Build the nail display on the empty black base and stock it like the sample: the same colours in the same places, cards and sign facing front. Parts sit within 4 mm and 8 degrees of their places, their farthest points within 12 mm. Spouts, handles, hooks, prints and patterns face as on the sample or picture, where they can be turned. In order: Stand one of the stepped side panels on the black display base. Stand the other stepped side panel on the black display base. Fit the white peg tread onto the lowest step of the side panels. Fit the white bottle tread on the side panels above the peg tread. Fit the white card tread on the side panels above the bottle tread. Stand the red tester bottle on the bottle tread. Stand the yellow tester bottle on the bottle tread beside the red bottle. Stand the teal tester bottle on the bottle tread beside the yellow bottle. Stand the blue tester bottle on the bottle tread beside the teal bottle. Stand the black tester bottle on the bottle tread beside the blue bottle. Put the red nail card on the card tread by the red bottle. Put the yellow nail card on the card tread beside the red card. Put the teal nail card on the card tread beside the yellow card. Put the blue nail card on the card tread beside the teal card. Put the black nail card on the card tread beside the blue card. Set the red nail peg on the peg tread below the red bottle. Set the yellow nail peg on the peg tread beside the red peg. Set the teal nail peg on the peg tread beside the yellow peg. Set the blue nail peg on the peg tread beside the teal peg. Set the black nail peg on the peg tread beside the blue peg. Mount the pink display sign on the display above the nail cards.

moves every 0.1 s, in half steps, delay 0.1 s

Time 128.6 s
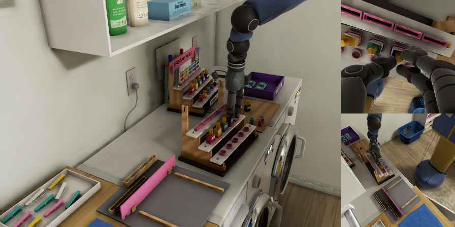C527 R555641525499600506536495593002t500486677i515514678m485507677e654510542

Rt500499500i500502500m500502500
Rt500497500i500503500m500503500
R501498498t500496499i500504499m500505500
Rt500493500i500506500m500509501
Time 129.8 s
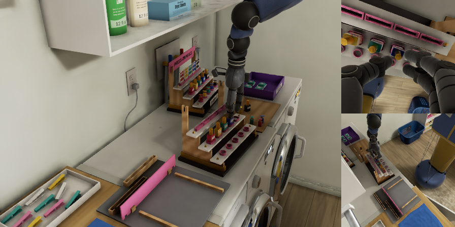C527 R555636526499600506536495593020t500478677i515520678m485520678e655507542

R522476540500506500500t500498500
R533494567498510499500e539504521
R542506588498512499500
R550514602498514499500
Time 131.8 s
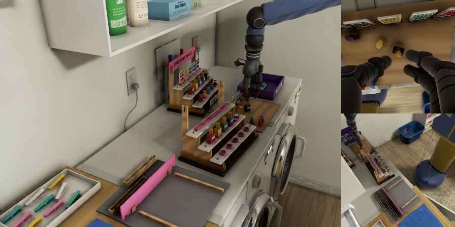C527 R587655593500600500566500575023t500477677i515522678m485522678e686530559

R501512498502496501500
R501518496
R501518496500498500500
R501516496
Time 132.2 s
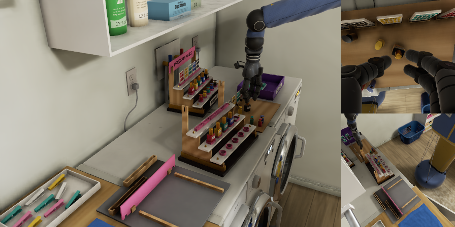C527 R587659593499600500564500577023t500477677i515522678m485522678e685532559

R501512498t500505500i500495500m500496500
R501504498i500494500
R501500498t500505500m500496500
R501498496t500505500i500494500m500495500
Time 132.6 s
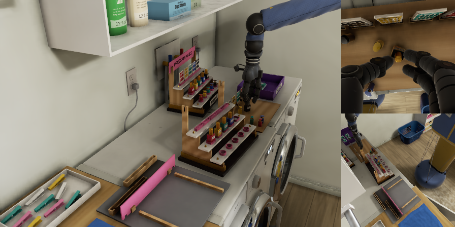C527 R587661593500600500564500577014t500481677i515517678m485518678e685533560

R501498496t500505500i500494500
R501498498t500505500i500494500m500495500
R501500498t500503500i500498499m500495500
Rt500500499m500495500
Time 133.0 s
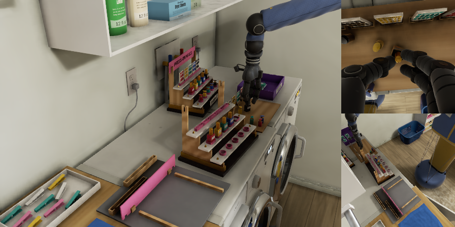C527 R587661593499600500564500577006t500485677i515514679m485513678e685534560

Rm500495500
Rm500495500
Rt500503499i500498499m500500499
R500496496t500506499i500496499m500499499
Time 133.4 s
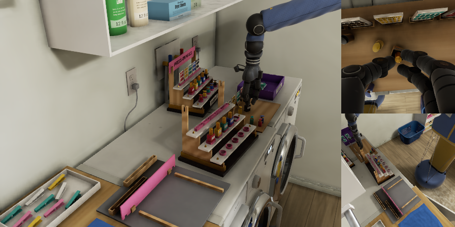C527 R587661593499600500564500577004t500484676i515514678m485508678e685534560

R500490496t500507498i500495499m500499499
R501480496i500495498m500498499
R501464492i500493497
R502448482501498498500
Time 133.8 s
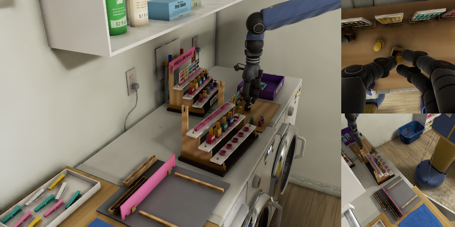C527 R587658593499600500564500577002t500487676i515514678m485507677e686532560

R503442458501496498500
R502442437503494499500
R499440415503490499500
R495438398501488498500
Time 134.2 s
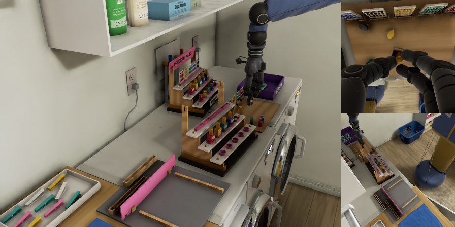C527 R587646581500600502560498580001t500487676i515514678m485507676e690525559

R485440386501488498500e491466490
R473446383501488498500e475466487
R458458382501488498500e456470482
R446472386501488498500
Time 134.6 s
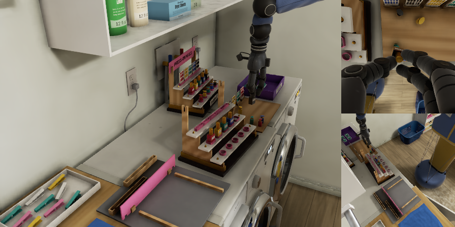C527 R582636557500600504553497585001t500487676i515514678m485507676e686518556

R432486396501488498500
R425498408500490500500
R430510430500490500500
R444512450502492501500
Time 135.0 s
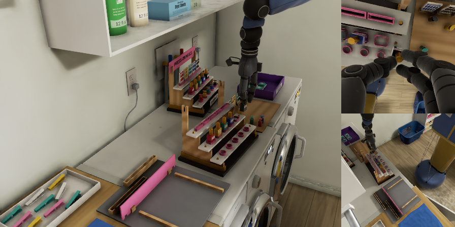C527 R567635539501600505546495589001t500487676i515514678m485507676e669516551

R466508470
R485504484
hold
hold
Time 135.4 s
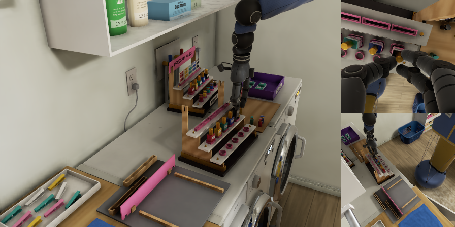C527 R562637535500600506545495589001t500487676i515514678m485507676e664517549

R501496498
hold
R499496497500498500500e496498499
R501498498499492502500
R503500497501488503500
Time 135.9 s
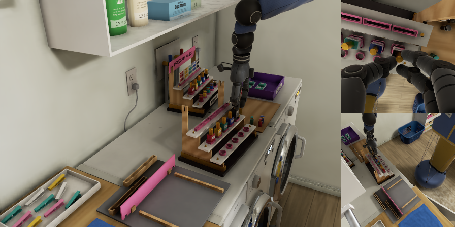C527 R562637535500600505544495590001t500487676i515514678m485507676e663517549

R505504498501486503500
R501504498501486503500
R501506498500490500500
R501508496500496500500
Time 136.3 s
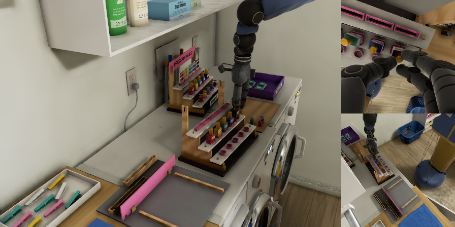C527 R562638535498600506536495593001t500487676i515514678m485507676e665517549

R500506496
R501504496
hold
R501500498t500503499i500494498
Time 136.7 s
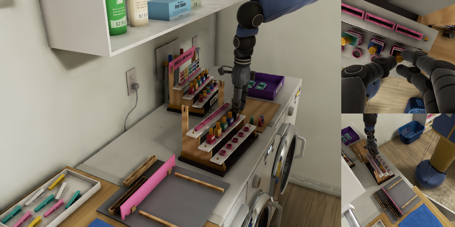C527 R562640535498600506534495594001t500487676i515514678m485507676e665518550

R499500497t500501500i500498499
Rt500499500i500501500m500501500
R501498496t500498500i500502500m500503500
R501498496t500496500i500503500m500504500
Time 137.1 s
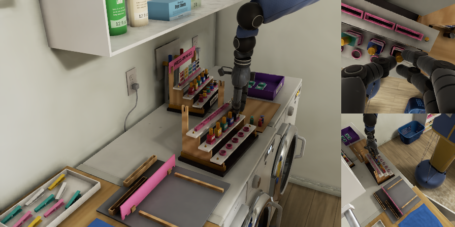C527 R562641535498600506534495594003t500486676i515516679m485507676e665518550

Rt500495500i500504500m500505500
Rt500494500i500506500m500509501
Ri500503499m500509501
Rm500507501
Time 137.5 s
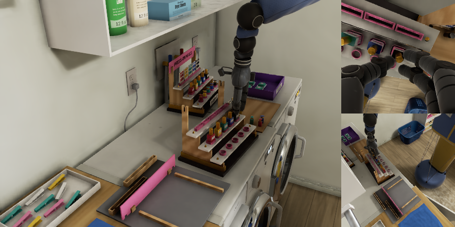C527 R562641535498600506534496594015t500480676i515520679m485514677e665518550

Rm500504501
R501490498
R501480498
R502464501500502500500
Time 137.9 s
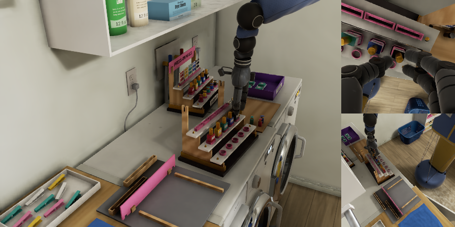C527 R562640535498600506534496594019t500479676i515520678m485519678e665518550

R504452506500506500500
R509456527502516501500
R514468550504528501500
R521478582506544502500e526502510
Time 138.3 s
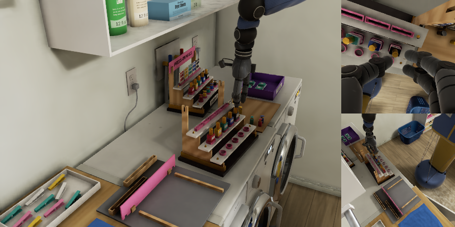C527 R563632539498600507542495591019t500479676i515520678m485520678e669515550

R528486604508556503500e527508512
R530494615509564503500e521514512
R530502620512566502500e511520510
R530510620512566502500e497526508
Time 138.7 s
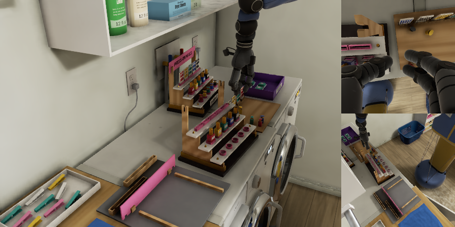C527 R569630562500599512575493566019t500479676i515520678m485520678e674516553

R529516619511566500500e484514498
R529524619511566498500e466510489
R527530619513566499500e455522490
R528538615512566496500e446546491
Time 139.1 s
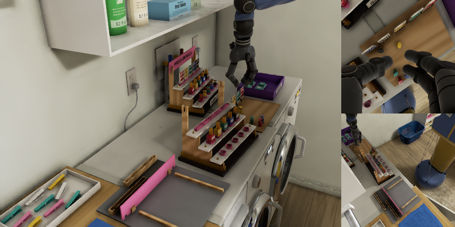C527 R575635588507598517597489523019t500479676i515521678m485520678e670519552

R528544615512566496500
R528552610511566493500
R526556603509562493500e396580464
R519548586508552495500e391580456
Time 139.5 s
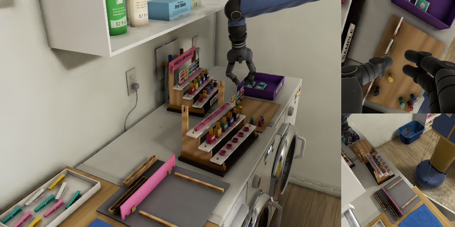C527 R581644610518597516597485480019t500479676i515521678m485520678e660529550

R514534565508540495500e395586451
R508520535508526496500e421574460
R503508514505512498500e446556472
R504500501e468536482
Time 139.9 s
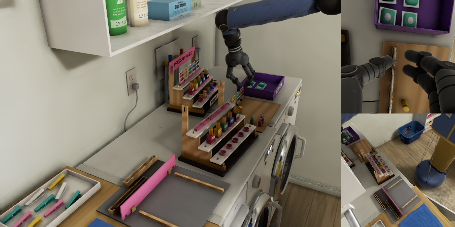C527 R584653626526596513585483450019t500479676i515521678m485520678e641543542

Re479524488
R502498494502500501500
hold
hold
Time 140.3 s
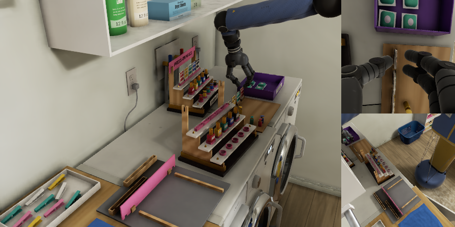C527 R584653626526596513584484449019t500479676i515521678m485520678e640543542

hold
hold
R506496496
R508498495
hold
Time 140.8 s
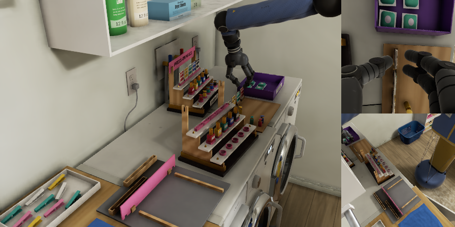C527 R584653626526596513585484449019t500479676i515521678m485520678e641543542

hold
hold
R503504497
R503510497
R504518495501500503500
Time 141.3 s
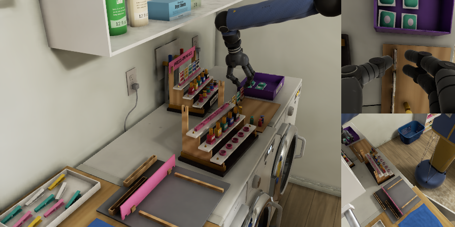C527 R585655626527596513584484449019t500479676i515521678m485520678e641544542

R502520494
R504518495
R501514496t500504500i500497500m500496500
R501508496i500496500
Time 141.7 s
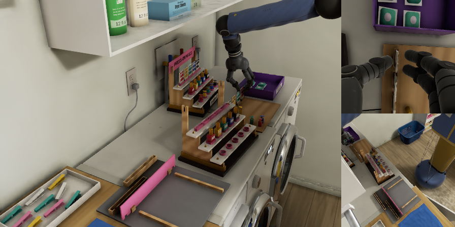C527 R584659626525596514585485449019t500479676i515520678m485520678e642546543

R502504494t500504500m500495500
Rt500504500i500496500m500495500
R504498495t500504500i500496500m500495500
R504498495t500504500m500495500
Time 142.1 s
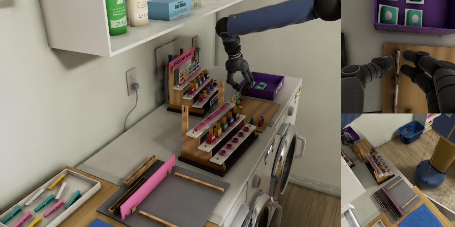C527 R584661626525596514585485449009t500484676i515516678m485514678e642547543

Rt500504500i500496500m500495500
R504498495t500504500i500496500m500495500
Rt500499500i500496500m500499500
Rt500499500i500496500m500501500
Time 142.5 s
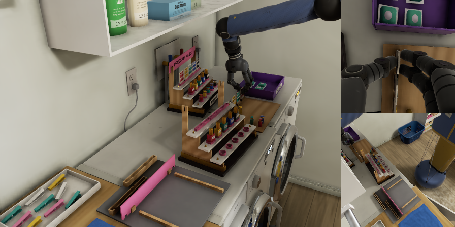C527 R584661626525596514585485449001t500488677i515512678m485510678e642547543

Rt500502499i500500499m500498499
Rt500504499i500501500m500497499
R501492496i500502500
R501484496
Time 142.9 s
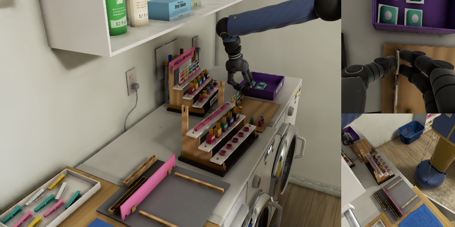C527 R585661626525596514585485449001t500487676i515511678m485510678e642547543

R504464495i500499499
R505444493
R504430489
R504428478
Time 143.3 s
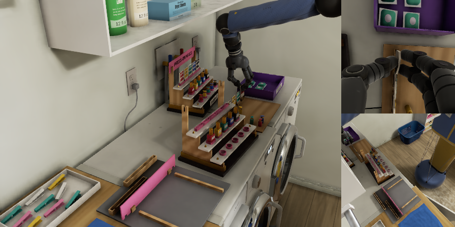C527 R584653626525596514585485449000t500488676i515512677m485509678e644540544

R506434455500502500500
R508440433
R503442410500502500500
R501444392500502500500e540446508
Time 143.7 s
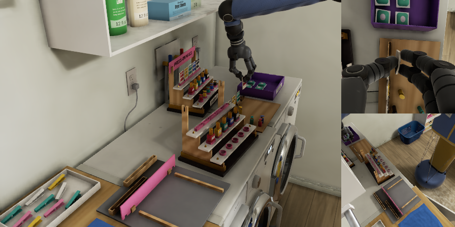C527 R585640616525596514584486448000t500488676i515512677m485509678e655526547

R495446381499502502500e529432496
R490448377499504502500e517432487
R485450377499504502500e501434479
R481454378499504502500e495448479
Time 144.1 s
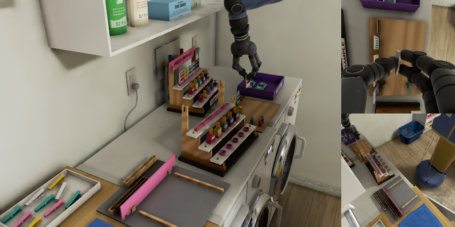C527 R583629592524596515584488447000t500488676i515512677m485509678e662509546

R477458378e482444468
R471462376499502502500e471450464
R460464377499504502500e466464466
R456470377e453468459
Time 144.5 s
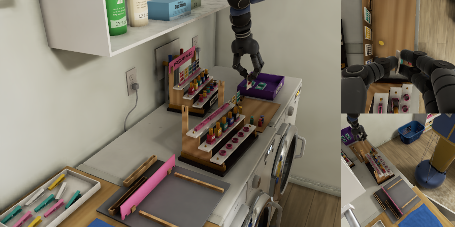C527 R579622570523596516583489446000t500488676i515512677m485509678e661500541

R448476381499502502500e442464449
R441482382499502502500e436476449
R433486388499504502500e432496454
R427494392e425510455
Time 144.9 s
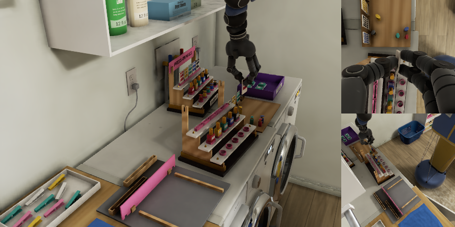C527 R568617545522596516582491444000t500488676i515512677m485509678e651491531

R422502399499502502500e420516451
R416506403501502503500e417520446
R412514408501502503500e411530440
R408518415501502503500e411534435
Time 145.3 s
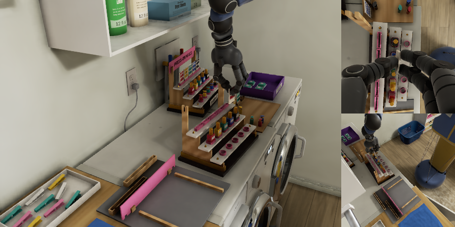C527 R549618522521596516581492442000t500488676i515512677m485509678e630494517

R405522422501502503500e410542433
R407524429501502503500e414542428
R423524444501502503500e428526424
R440518461e446516433
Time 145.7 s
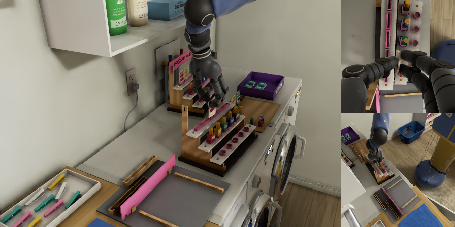C527 R529623507521596516580493441000t500488676i515512677m485509678e612500501

R463508478e466516460
R483504487501500503500e483514483
hold
hold
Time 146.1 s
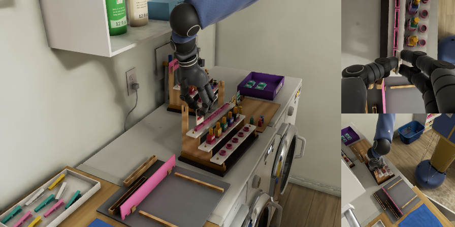C527 R522626502520596517580494440000t500488676i515512677m485509678e608501496

hold
hold
hold
hold
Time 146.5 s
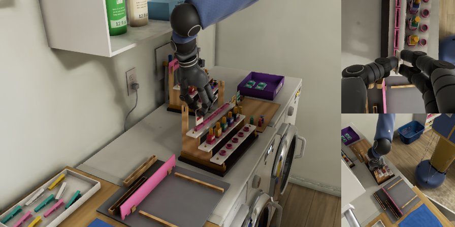C527 R522626502520597517580494441000t500488676i515512677m485509678e608501496

R498496499
hold
hold
R501498496
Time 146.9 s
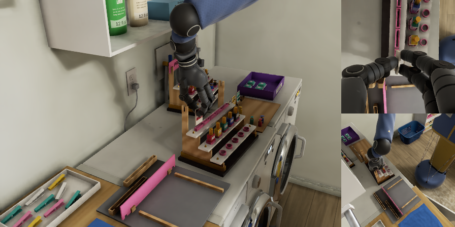C527 R521625503520597517580494441000t500488676i515512677m485509678e608501496

hold
hold
R501500496500498500500
R501502496498496499500
R501504496498494499500
